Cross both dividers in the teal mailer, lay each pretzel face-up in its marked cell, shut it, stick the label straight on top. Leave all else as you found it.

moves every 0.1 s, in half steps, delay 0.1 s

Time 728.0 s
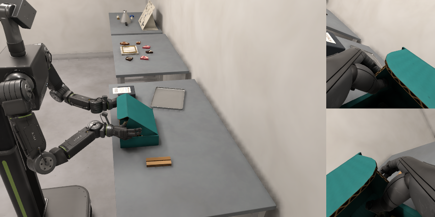C534 R473717524581516556558487420055t513506605i520573605m505573605r492534555l482533549e379717460 L463717584596516478476513404000t513468604i514456604m504456604r491464547l482465543e352717609

R401472465483482498500e449476409 Lt495482492i502514494m500506497
R405450453469468495500e465450372
R423428452457454493500e494418348
R448414466449444493500e529392348 Lt495482492i501513494
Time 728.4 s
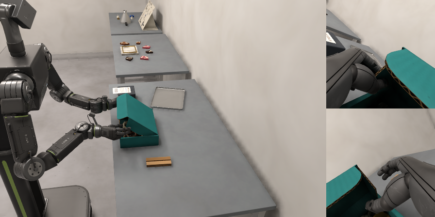C534 R459713518575521562566478428055t513506605i520573605m505573605r492534556l482533550e372714448 L463717584596516478476513404000t513468604i516456605m505456604r491464547l482465543e352717608

R472404496446436495500
R492404530445434497500 Lt494482492i500511495
R512412567444434503500 Li497506497m500504498
R523424598443436506500
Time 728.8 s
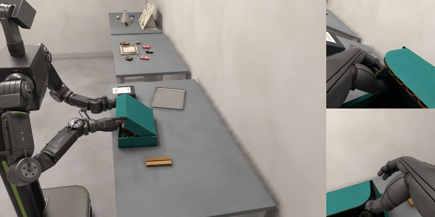C534 R454699518552541575584461463055t513506605i520573605m505573605r492533556l482533550e380697427 L463717583596517478475513404000t514468604i522457605m505458604r491464547l482465543e352717608

R529440620440438512500e666422542
R526454635437442516500e672424573 Li498509496
R518468642434444518500
R509480646431446517500
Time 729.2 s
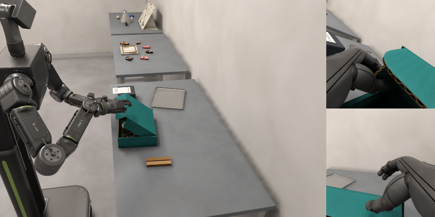C534 R458691537524567570592461505055t513506605i520573605m505573605r492533556l482533550e404685431 L463717583596517477475513404000t513468604i520455605m505457604r491464547l482465543e352717609

R497490645429446518500
R490502641430450515500
R483516630434452513500e588424659
R484530607443460510500
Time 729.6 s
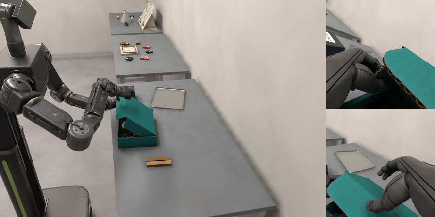C534 R457691558500590543588479542055t513506605i520573605m505573605r492533556l482533550e427674452 L463717583596517477475513404000t513468604i520455605m505457604r491464547l482465543e351717609

R490544571463474508500
R498546536481486504500
R500534512
hold
